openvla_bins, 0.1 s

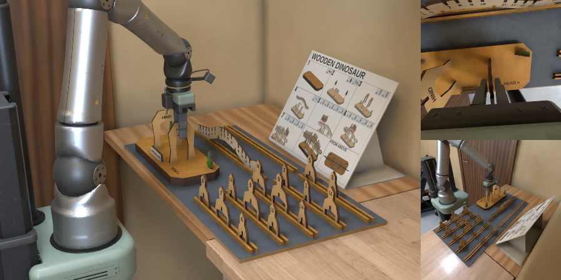R -79 -20 1900, 3 94 34, 41 30 -86, 16. Base. Camera 750, -3 -94 -34

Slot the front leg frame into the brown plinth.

128 128 128 128 128 128 48 128 128 128
